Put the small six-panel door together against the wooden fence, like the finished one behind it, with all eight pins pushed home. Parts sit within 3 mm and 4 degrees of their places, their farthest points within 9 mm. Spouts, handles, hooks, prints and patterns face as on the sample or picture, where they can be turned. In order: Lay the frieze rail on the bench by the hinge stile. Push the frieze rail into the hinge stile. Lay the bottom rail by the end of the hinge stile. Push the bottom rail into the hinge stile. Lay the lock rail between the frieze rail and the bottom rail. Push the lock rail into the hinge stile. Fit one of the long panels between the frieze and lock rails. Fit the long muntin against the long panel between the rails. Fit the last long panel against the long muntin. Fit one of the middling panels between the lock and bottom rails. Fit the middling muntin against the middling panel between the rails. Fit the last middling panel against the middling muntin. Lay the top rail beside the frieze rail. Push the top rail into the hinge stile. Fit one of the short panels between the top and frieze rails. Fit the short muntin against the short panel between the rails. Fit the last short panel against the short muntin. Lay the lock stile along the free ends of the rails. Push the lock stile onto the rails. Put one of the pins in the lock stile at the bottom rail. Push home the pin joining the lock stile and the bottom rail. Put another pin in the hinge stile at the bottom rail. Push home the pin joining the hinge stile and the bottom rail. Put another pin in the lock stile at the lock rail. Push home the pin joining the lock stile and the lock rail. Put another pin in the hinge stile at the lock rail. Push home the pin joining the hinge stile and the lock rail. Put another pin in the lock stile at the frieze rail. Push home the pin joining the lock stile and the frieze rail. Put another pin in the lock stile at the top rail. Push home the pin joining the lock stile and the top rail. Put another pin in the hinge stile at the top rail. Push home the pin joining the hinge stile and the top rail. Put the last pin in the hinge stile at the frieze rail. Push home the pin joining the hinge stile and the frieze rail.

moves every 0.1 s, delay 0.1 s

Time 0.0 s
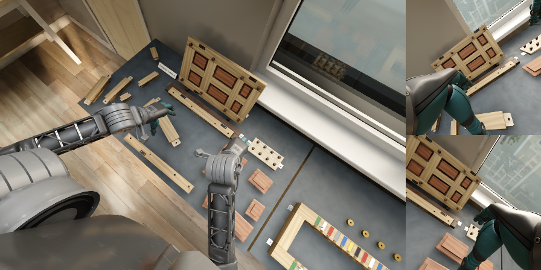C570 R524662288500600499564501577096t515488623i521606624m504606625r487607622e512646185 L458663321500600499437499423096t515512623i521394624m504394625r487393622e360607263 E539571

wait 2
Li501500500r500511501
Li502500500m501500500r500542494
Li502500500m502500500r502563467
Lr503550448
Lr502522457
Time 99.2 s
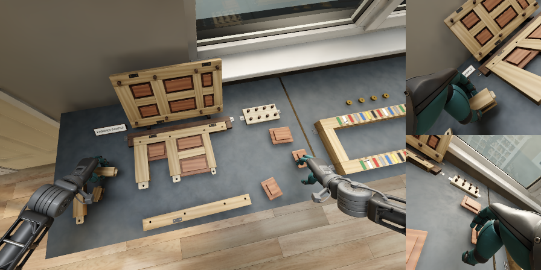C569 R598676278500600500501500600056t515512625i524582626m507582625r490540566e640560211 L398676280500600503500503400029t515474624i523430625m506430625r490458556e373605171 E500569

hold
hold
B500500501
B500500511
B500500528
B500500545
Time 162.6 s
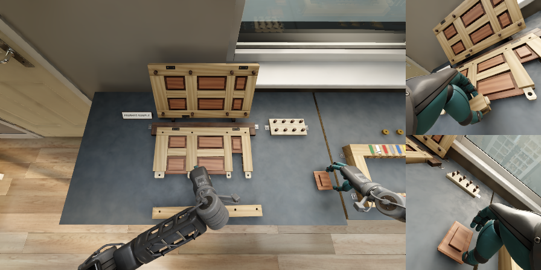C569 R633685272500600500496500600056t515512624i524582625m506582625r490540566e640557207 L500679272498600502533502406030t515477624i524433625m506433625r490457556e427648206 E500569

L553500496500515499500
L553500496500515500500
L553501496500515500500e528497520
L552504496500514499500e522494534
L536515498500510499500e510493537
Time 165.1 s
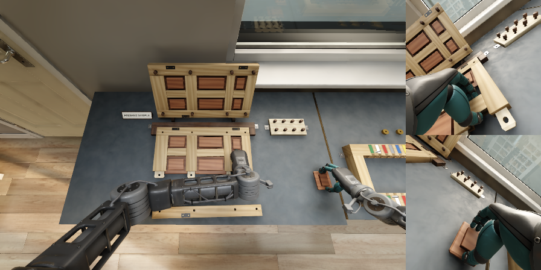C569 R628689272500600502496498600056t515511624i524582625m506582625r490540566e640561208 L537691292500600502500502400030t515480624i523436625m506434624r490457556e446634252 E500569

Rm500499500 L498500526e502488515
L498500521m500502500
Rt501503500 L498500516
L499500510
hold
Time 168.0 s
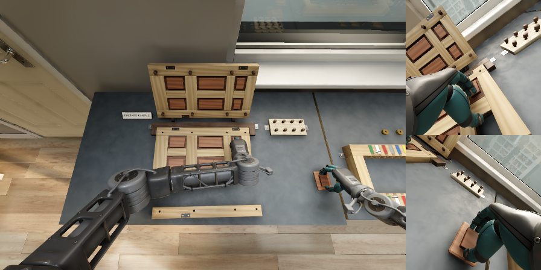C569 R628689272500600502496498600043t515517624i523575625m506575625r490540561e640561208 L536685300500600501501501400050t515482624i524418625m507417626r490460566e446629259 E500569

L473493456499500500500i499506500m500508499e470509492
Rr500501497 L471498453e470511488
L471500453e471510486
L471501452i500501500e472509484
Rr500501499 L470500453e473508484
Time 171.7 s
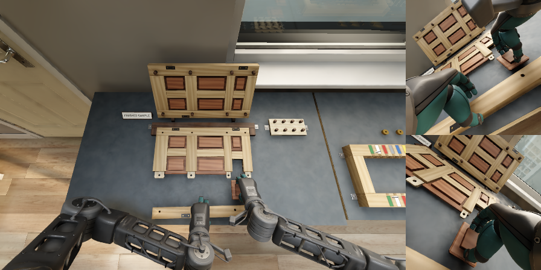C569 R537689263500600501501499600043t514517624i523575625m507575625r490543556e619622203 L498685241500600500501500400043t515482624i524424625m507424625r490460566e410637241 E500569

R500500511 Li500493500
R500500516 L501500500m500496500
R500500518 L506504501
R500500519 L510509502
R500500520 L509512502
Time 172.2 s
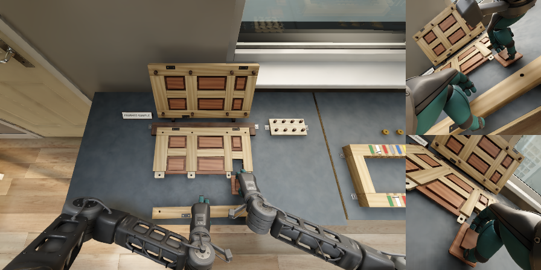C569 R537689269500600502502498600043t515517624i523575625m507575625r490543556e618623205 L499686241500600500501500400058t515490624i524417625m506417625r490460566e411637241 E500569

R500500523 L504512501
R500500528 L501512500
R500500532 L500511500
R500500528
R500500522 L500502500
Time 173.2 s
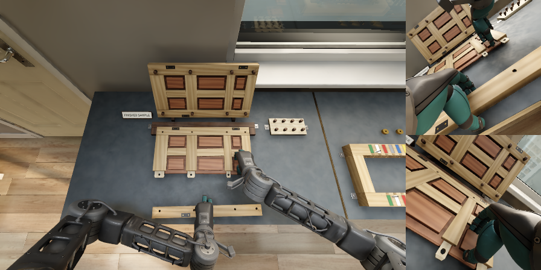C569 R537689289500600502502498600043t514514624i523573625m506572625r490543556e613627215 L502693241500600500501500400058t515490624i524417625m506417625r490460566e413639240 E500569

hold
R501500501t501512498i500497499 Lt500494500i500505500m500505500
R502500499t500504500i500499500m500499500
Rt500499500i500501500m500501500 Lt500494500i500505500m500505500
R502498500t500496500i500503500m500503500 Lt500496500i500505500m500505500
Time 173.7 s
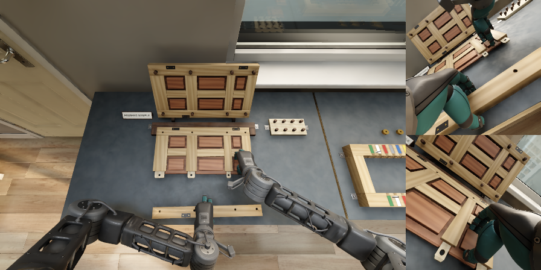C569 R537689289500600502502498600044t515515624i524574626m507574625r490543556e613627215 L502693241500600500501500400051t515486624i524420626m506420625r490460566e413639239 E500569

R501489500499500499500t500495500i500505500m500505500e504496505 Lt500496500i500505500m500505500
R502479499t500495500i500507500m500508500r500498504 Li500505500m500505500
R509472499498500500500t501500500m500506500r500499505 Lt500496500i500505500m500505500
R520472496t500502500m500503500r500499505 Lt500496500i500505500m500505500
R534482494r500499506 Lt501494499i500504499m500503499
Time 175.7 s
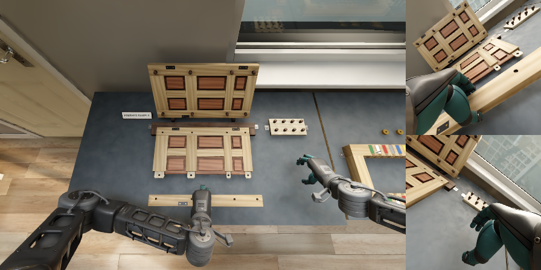C569 R598676278500600500502500600055t515512624i524582626m507582625r490540566e640559212 L499681255500600503500503400034t515478624i524430625m506430625r490458557e409633247 E500569

L495517526500501500500e492493505
L498524511e498500499
L500524501e501503496
L500517499e502503497
L500508501
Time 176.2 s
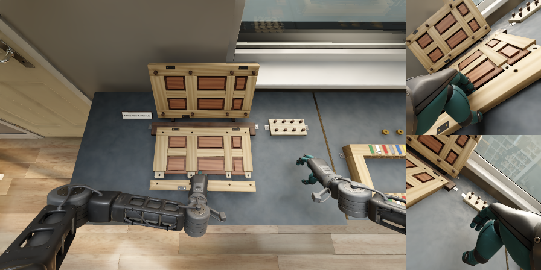C569 R598676278500600500502500600055t515512624i524582626m507582625r490540566e640559212 L497691267500600503499503400034t515478624i524430625m506430625r490458556e406630249 E500569

hold
hold
hold
L499500503
L499500506500499500500
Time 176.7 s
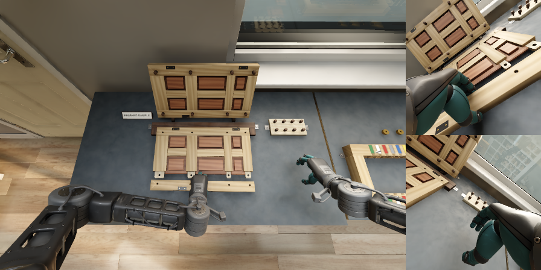C569 R598676278500600500502500600055t515512624i524582626m507582625r490540566e640559212 L497693267500600503499503400034t515478624i524430625m506430625r490458556e406631249 E500569

L499500509
L500499508
hold
L500500501
hold
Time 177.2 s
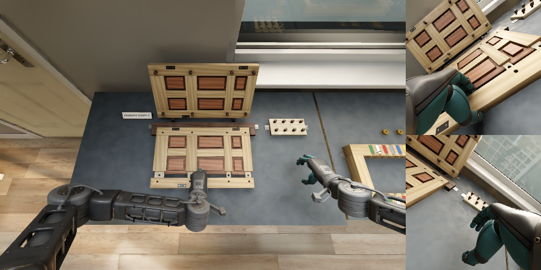C569 R598676278500600500502500600055t515512624i524582626m507582625r490540566e640559212 L497692270500600502500502400034t515478624i524430625m506430625r490458556e406630250 E500569

hold
R489501497t500505500i500495500m500495500 Lt502478495i498511498m500510497
R478501493 Lt501500500i500501500m500501500
R466502488500499500500t500505500i500495500m500495500 Lt500502500i500498500m500498500
R460502486t500504500i500494500m500495500 L500499500t500504500i500496500m500496500
R454503484t500504500i500494500m500495500 L500488499t500509500i500490500m500490500r500501502
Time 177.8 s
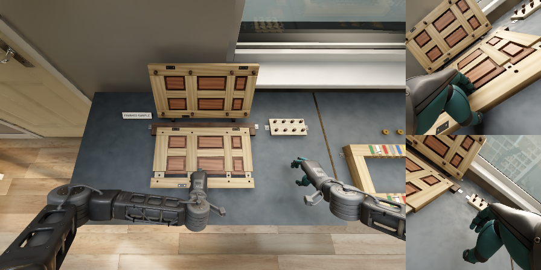C569 R590676276500600500501500600046t515516624i524577626m507577625r490540566e640564211 L497692270500600502500502400038t515481624i524428626m506429626r490458556e406630250 E500569

R452502484t500504500i500494500m500495500 L497476499499500500500t500507500i500490500m500490500r500501505
R451502484t500504500i500494500m500495500 L485472495498500500500t500503500i500495500m500494500r500501505e484490503
R451502485t500504500i500494500m500495500 L472474490498500500500i499500500m500500499r500501506e472485498
R451503484t500504500i500494500m500495500 L459484484t500499500m500502500r500501505e461482489
R451503483t500505500i500494500m500495500 L452494481t500499500i500502500e454479481
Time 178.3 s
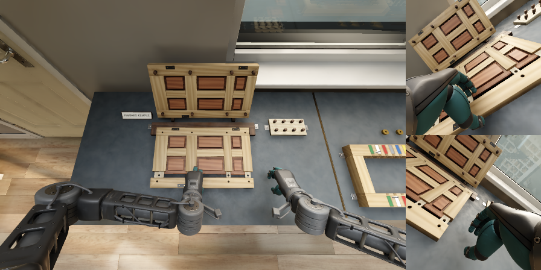C569 R564677268500600500501500600031t515522624i524567626m507569625r490540566e638588207 L491682268500600501499501400054t515487624i524419626m506418625r490459562e399626250 E500569

R451503483t500505500i500494500m500495500 L452498481e455477478
R452502485500499500500t500505500i500494500m500495500 L457499483e460476478
R457501487t500505500i500493500m500495500 L467499487
R463501488t500505500i500493500m500495500 L478499491
R473502490t500505500i500493499m500495500 L489500496
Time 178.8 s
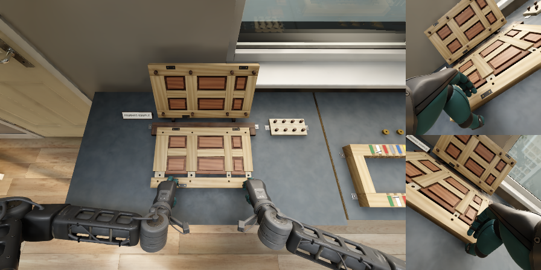C569 R539679260500600500500500600015t515529625i524558626m507561625r490540566e624617201 L468680259500600500499500400052t515487624i524420626m506420626r490460566e377615240 E500569

R481501493t500505500i500495499m500495500
R490500497t500505500m500495500
Rt500505500m500495500
Rt500506500m500496500
Rt500506500
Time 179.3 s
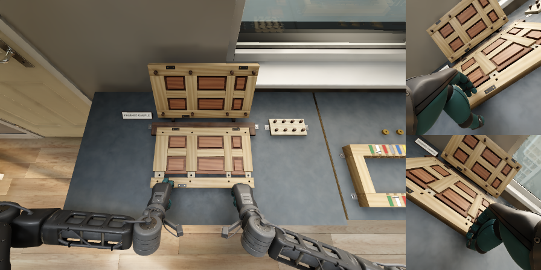C569 R530679256500600500501500600000t515537625i524551625m507553626r490540566e615625199 L465680258500600500499500400052t515487624i524420626m506420626r490460566e375613238 E500569

Rt500504499i499498500m500497499
Rt501516493i498492497m499492496r500500498
Rt503528486i496486494m498486492r500500497
Rt502523490i497489495m498489494r500500497 L500501499
Rt501513495i498494497m499494497r500500497
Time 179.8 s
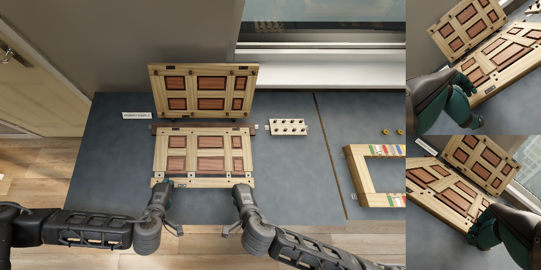C569 R530679256500600500501500600000t515543623i524549625m506549625r490540564e616625199 L465680258500600500499500400052t515487624i524420626m506420626r490460566e375613238 E500569

Rt500503499i499499500m500499500r500500497
Rt500500499i499500500m500501500r500500497
Rr500501497
R500505500r500501499 L501501500t500495500i500506500m500505500
R500514499r500501500 L501504499
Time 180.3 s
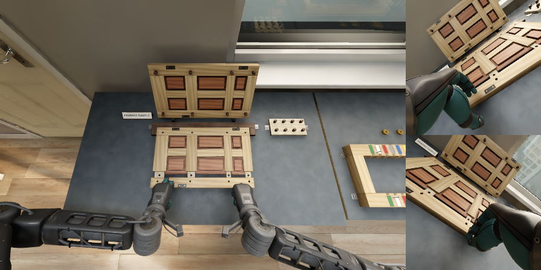C569 R530679257500600500501500600000t515542623i524550626m505550625r490540559e616625199 L465680258500600500499500400052t515487624i524420626m506420626r490460566e375613238 E500569

R500521499e499501501 L500507499i500506500m500505500
R500523499r500500501 L500508498t500496500i500507500m500505500
R500521500 L500508499500501500500t500496500i500507500m500505500
R500517499 L500508499t500496500i500507500m500505500
R500511499m501499500 L500508499t500496500i500507500m500505500
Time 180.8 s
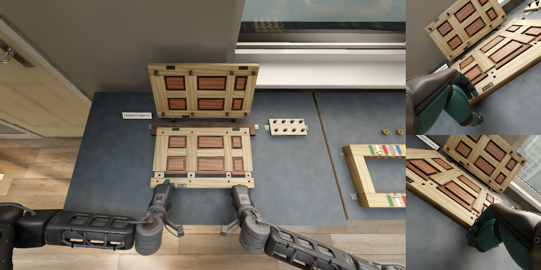C569 R530689256500600500501500600000t515542623i524550625m505550625r490541560e615626199 L465683257500600500499500400036t515480624i524431626m506428626r490460566e375614237 E500569

Rt500503500i499498499m501498500 L500509500t500496500i500507500m500506500
L500509500t500495500i500507500m500506500
L500509500t500495500i500507500m500506500
L500509500t500495500i500507500m500506500
L500508500t500495500i500507499m500506500
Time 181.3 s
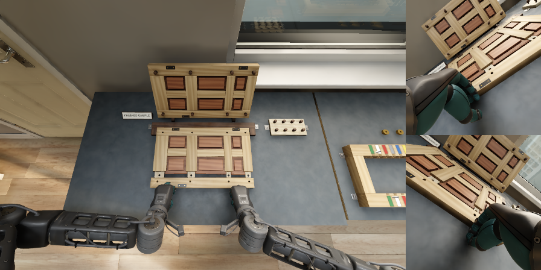C569 R530692256500600500501500600000t515542624i523550625m506550625r490541560e614627199 L465688257500600500498500400019t515473625i524442626m506437626r490460566e376615237 E500569

Rt501503499m499499499 L500506500t500495500i500506499m500506500
L500505500t500495500m500506500
L500504500t499495500m500506500e501500504
Ri500498499 L500504500t499494500m500505500
L500503501t500494500
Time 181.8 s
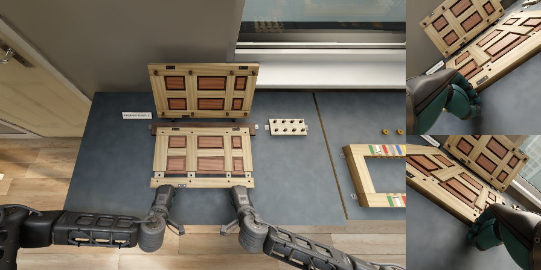C569 R530692256500600500501500600000t515542624i523551625m505550625r490541560e614627199 L465691257500600500499500400003t515466625i524450625m506446626r490460566e377616237 E500569

Lt500494500
Lt500497499i499500500m500501499
Lt501489496i498505498m499505497r500500499
Lt503476489i496512495m499512493r500500497
R501500503t500503499m501498499 L500500503t504472486i496514493m499513492
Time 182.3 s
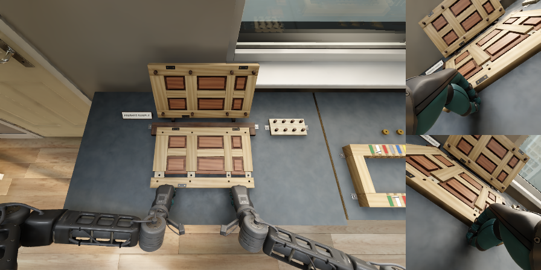C569 R530692256500600500501500600000t515542624i524551625m505550625r490541560e614627199 L465692257500600500499500400000t515459624i523450625m506450625r490460566e377616237 E500569

R501500508 L499500508t503482492i498509496m500508495r500500497
R501500512 L499500511t501492497i500505498m501503498r500500497
R501500512 L499500511t500501500i501500500m501499501r500500497
R501499511t500503499 L500500511m499498501r500500497
R501499512m500502501 L500500513t500499499r500499498
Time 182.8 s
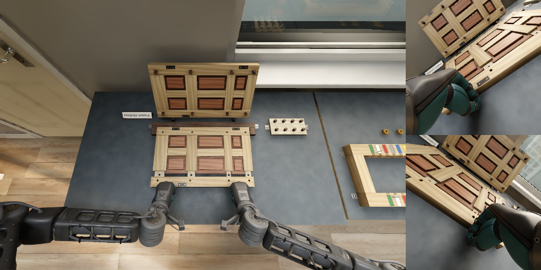C569 R530692259500600500501500600000t516541624i524550625m506547624r490541560e614627201 L465692260500600500499500400000t515458624i524450625m506453624r490460560e377615238 E500569

R500499513 L499500513r500498499
R499500513m500503501 L497500514r500499501
R499500516t500504498 L496500516
R499499518t500504498m500505502 L496500518i499501500m500493503
R500499516t500504498 L497500517r500500501
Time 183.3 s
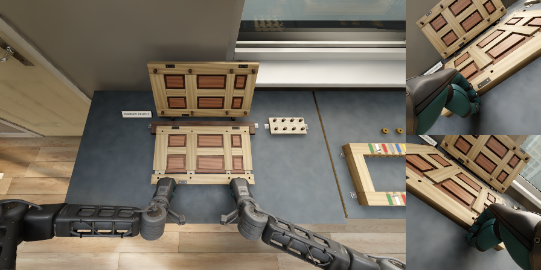C569 R531691263500600499501501600000t516540624i524550625m505542622r490541560e613628203 L465692263500600500498500400000t516461624i524450625m505459621r490458559e377614240 E500569

Rm500507503
Rt500503499 L499501505t499498499i500502499
hold
hold
R500501507 L498501508
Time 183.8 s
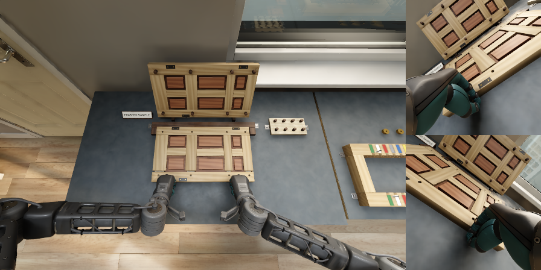C569 R531691266500600500501500600000t517540624i524550625m505544622r490541560e613628203 L465692266500600500499500400000t516460623i524450625m505457621r490458560e377614240 E500569

R500501509 L498501511i499502500m500492504
R501500511 L498501513
R501500512 L498500514
R501500512 L497500514
R501500511 L497500513t500497499
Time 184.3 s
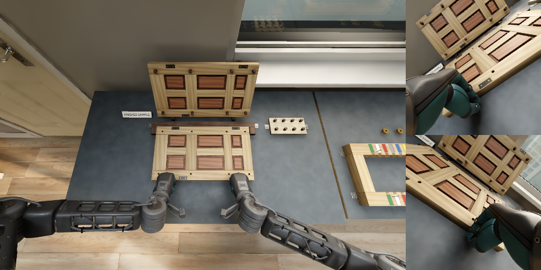C569 R531691267500600500501500600000t517540624i524550625m505542621r490541560e612628205 L465692268500600500498500400000t516461623i524451625m505459620r490458560e377614241 E500569

Rm500509504
R501500511
hold
Lm499488506
R501500509 L498500510t500497499i500501500
R501500504t500498499i500503501m500515506r500500502e502498502 L498500505t499503500i501495501m500482507r500501501e500498503
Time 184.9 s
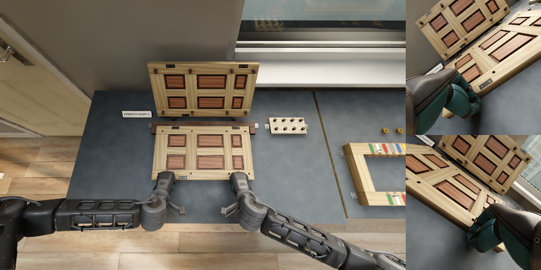C569 R531691268500600500501500600000t517540624i524550625m505540620r490541560e612628205 L465691269500600500498500400000t517461624i524451625m505461619r490458560e377614241 E500569

R500500499t500490500i501511501m500522506r500499504e502497500 L499500499t499514500i501484501m499476506r500501504
R500500497t500485500i500515500m500525505r500499505 L499501497t499521500i501479501m499469506r500501505
R500499497i501511500m500523505 L500499497i500481500m499465506
R500488502t499493500i500512500m501525505r500500502 L499489503i501482499m500467505r500500502
R501476507t499498500i500509500m501523504 L498476509t500503500i500486498m501470504
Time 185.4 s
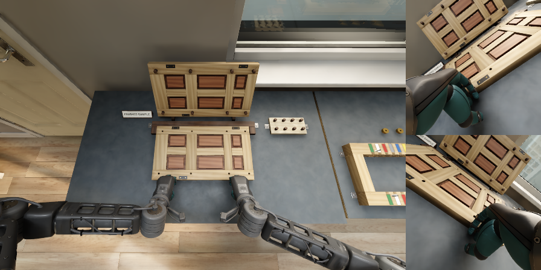C569 R530691264500600500501500600019t517526624i524564625m505556622r490540565e613628204 L465691264500600500499500400029t516481624i524432626m504441622r490460565e377614241 E500569

R506466513i499503500m502517503 L492467511500501500500t500500501i499490498m502479502
R512465513i500499500m500499500 L483467507499503500500i499496500m502496501
R522478523t500501501m500493500 L468479510499505500500i500502501m501507500
R530493536m500492499 L456492517500506500500i500504501m500510500
R535499543t499501500e519477517 L450499520500507500500t499499500
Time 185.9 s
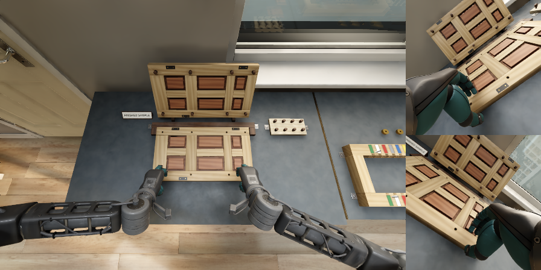C569 R538677273500600500500500600029t516525624i524568625m506570626r490540566e618623207 L455678270500600500494500400045t516482625i524423625m506420625r490460566e368603237 E500569

R536500542t499501500e517477516 L449501518500507500500
R536500541500501500500e514479513 L450500519500507500500
R536501542 L450500519500507500500t500499500m500501500
R536501542 L450500519500507500500
R535500541 L450501519500507500500
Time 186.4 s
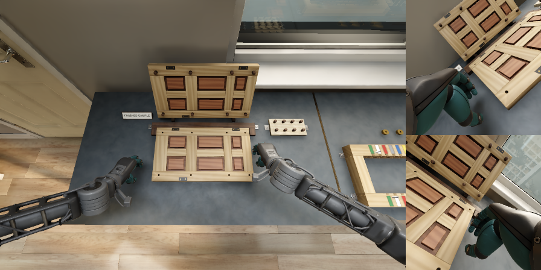C569 R557677296500600500501500600027t515526624i524568625m506568625r490540566e627612214 L428678281500600500481500402041t515481625i523426625m506425625r490460566e356581221 E500569

R535500541500500500500 L454502518500507500500
R536500542 L460504516500506500500
R536500542 L472509511500504500500
R535500541 L484512505
R532502538 L494509502500501500500
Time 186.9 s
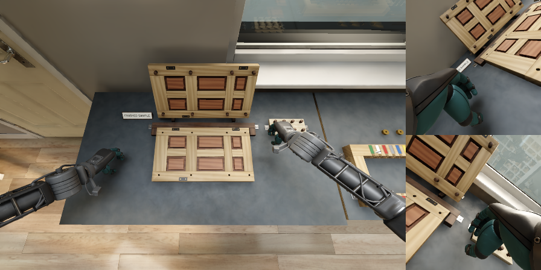C569 R576677318500600500501500600027t515526624i524568625m506568625r490540566e628607221 L408680289500600500471500404040t515481625i523426625m506426625r490460566e354573214 E500569

R528506533
R519511522
R510514512
R503510504
R501504501
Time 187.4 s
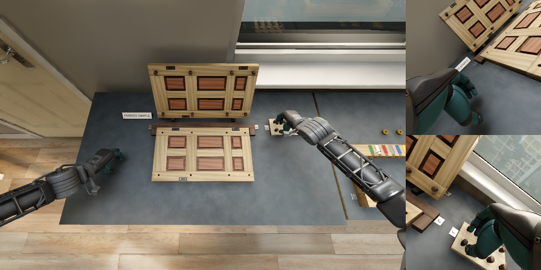C569 R587682330500600500501500600027t515526624i524568625m506568625r490540566e626609227 L407682289500600500470500405040t515481625i523426625m506426625r490460566e354574214 E500569

hold
hold
Lt508501500i498507500m498507500r500502494
Lt517501499i499508501m497510500
Lt516501500i499516496m499516494r500502494
Lt515501499i500516495m500516493
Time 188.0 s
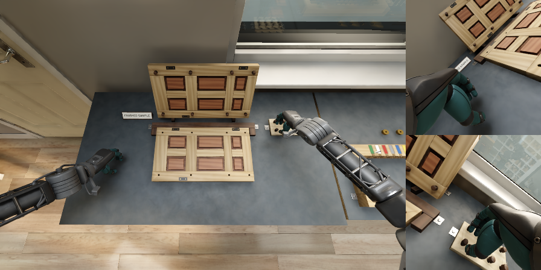C569 R587682330500600500501500600027t515526624i524568625m506568625r490540566e625610227 L407682289500600500470500405035t523482625i522431626m504432625r490461561e354574214 E500569

Lt513500498i499516494m501515492
Lt512500498i498515493m501514491
Lt511500497i498514492m501513490
Lt511500497i498514491m500512489
Lt511500497i499511492m500511489
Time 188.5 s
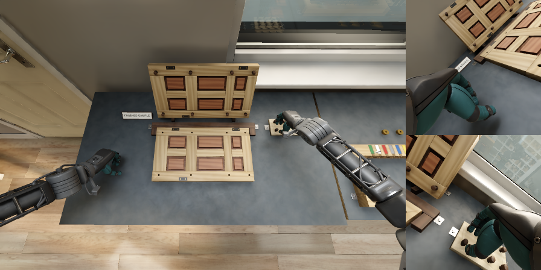C569 R587682330500600500501500600027t515526624i524568625m506568625r490540566e625610227 L407682289500600500470500405011t545482622i520457615m505456612r490462559e354574214 E500569

Lt510499497i499507493m500510488
Lt510499496i500503495m500509488
Lt510499495i500502495m500507488
R500501500 Lt509499496i500501496m500504491
R498506499 Lt507499496i500501495m500501493
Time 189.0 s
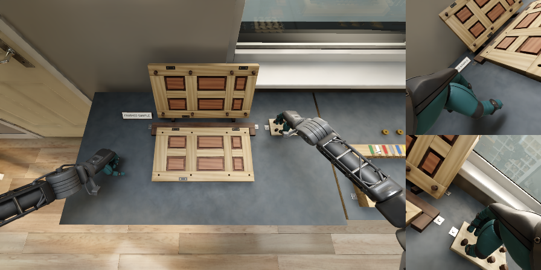C569 R587682330500600500501500600027t515526624i524568625m506568625r490540566e625610227 L407682289500600500470500405000t562481616i519468604m505472593r490462559e354574214 E500569

R496511498 Lt506499497i500501495m500499494
R496513499 Lt506499497i500501495m500499495
R498511500 Lt506499497i500501495m500499495
R500506500 Lt506498496i500501495m500498495
Lt506498496i500501495m500498495
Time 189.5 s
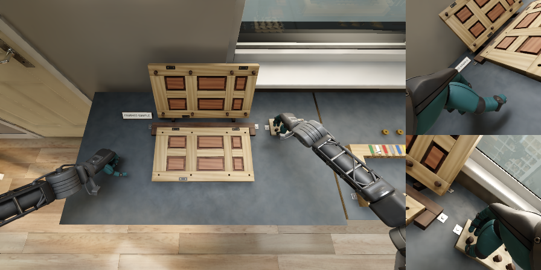C569 R586687330500600500501500600027t515526624i524568625m506568625r490540566e624612227 L407682289500600500470500405000t573480611i519470596m505472582r490462559e354574214 E500569

Lt505498496i500500495m500498496
Lt505499496i500500495m500498495
Rt500504500i500496500m500495500 Lt505499496i500500495m500498496
Lt505499496i500500495m500497496
Rt500504500i500496500m500495500 Lt506498495i500499495m500497496
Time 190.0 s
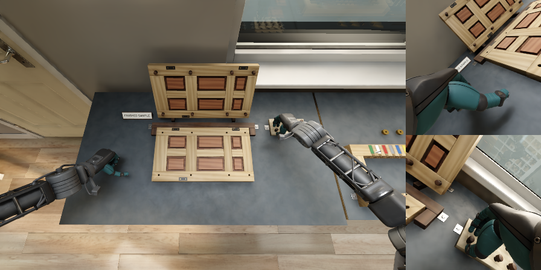C569 R586687330500600500501500600025t515527624i524567625m506566625r490540566e623612227 L407682289500600500470500405000t582477604i519471588m505469574r490462559e354574214 E500569

Rt500504500i500496500m500495500 Lt507497494i500499496m500497496
Rt500504500i500496500m500495500 Lt508496492i500499496m500497496
Rt500504500i500496500m500495500 Lt508496491i500499495m500497496
Rt500504500i500496500m500495500 Lt508496491i500498496m500497497
Rt500504500i500496500m500495500 Lt507495491i500498496m500496497
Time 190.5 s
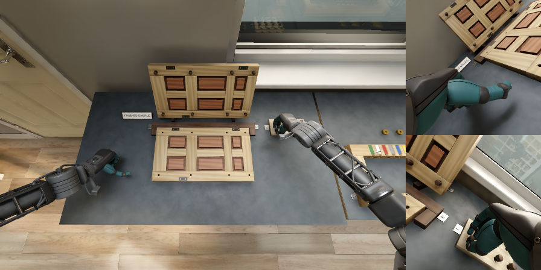C569 R586687330500600500501500600011t515534624i524560625m506558625r490540566e623612227 L407682289500600500470500405000t593473593i519469580m505464567r490462559e354574214 E500569

Rt500499500i500495500m500499500 Lt506495491i500498496
Rt500504499i499499500m500499499 Lt506495490i500498496
Rt501509497i499498499m500497498r500500498 Lt506496490i500498496
Rt501512496i499498498m500496498r500500497 Lt505496489i500498496
R500498500t501508497m499497498r500500497 Lt505495488i501498496
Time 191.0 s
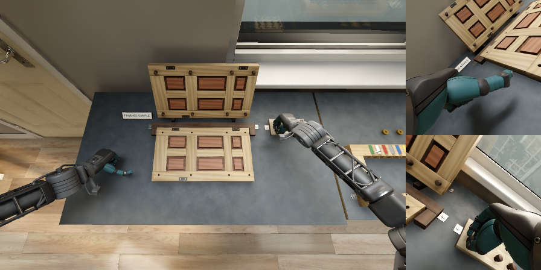C569 R586687330500600500501500600007t515535624i524558626m507555625r490540565e623612227 L407682289500600500470500405000t604465578i519466573m505460564r490462559e354574214 E500569

R500488500t500507498i499495498m499496498r500500497 Lt503495491i501497497
R498477499r500500497 Li501497497
R490472496500499500500r500500497e509487500 Li500497497
R479473492 Li500497496
R465483486500498500500m500497499r500501497 Li500497497
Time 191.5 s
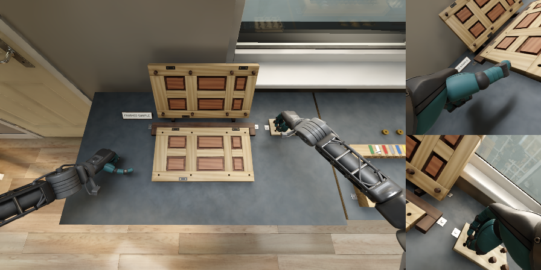C569 R584679329500600500501500600005t515536624i524558625m506554624r490540560e626609227 L407682289500600500470500405000t609459566i520461567m505460564r490462559e354574214 E500569

R454494482500497500500 Li500498498
R450500480
R450500480500498500500r500501499
R450500480500497500500
R450500480499497500500
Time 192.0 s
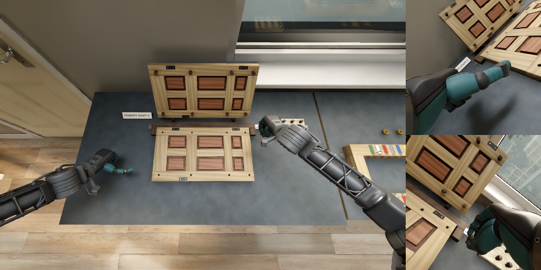C569 R561674320500600500497500600005t515536624i524558625m506554625r490541557e622615227 L407681289500600500470500405000t609459566i520458564m505460564r490462559e354574214 E500569

R450500480499497500500
R450500480500497500500e478519508
R450501480500497500500
R450500481500497500500
R450499481500497500500t500508498r500501499
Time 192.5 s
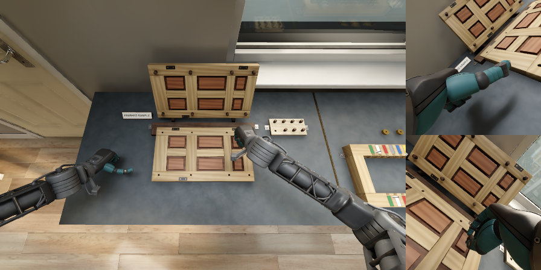C569 R534675310500600500491500600005t515536624i524558625m506554625r490542557e610626231 L407681289500600500470500405000t609459566i520458564m505460564r490462559e354574214 E500569

R450499480500497500500
R451500480500497500500e468516507
R451500480500497500500e466515507
R451500481500497500500e464514506
R450501480500497500500e462513505
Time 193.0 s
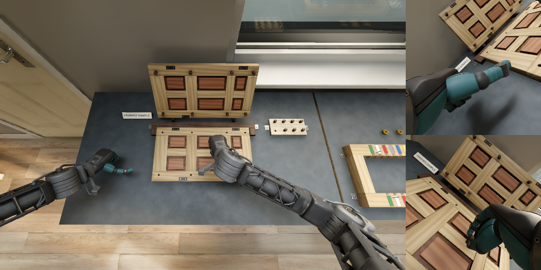C569 R507675300500600500486500599005t515536624i524558625m506555625r490543556e592636235 L407681289500600500470500404000t609459566i520458564m505460564r490462559e354574214 E500569

R450500480e461511505
R451500480500498500500
R451500480500497500500
R450500480500497500500
R450500480500497501500
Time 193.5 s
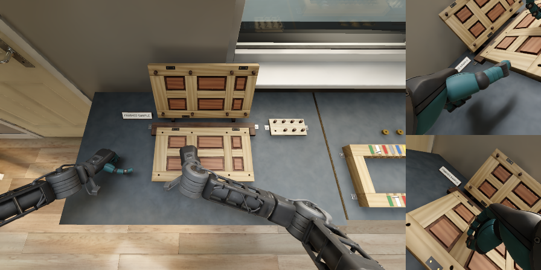C569 R481675289501600500482500598005t515536624i524558625m506555625r490543556e571641237 L407682289500600500470500405000t609459566i520458564m505460564r490462559e354574214 E500569

R451500480500497501500e460501501
R456501482500497500500e463498502
R461504485e469495506 L500500500
R473509489500499500500t499508497i499494498m500497499e481493511
R485512494500499501500t499509497e492493513
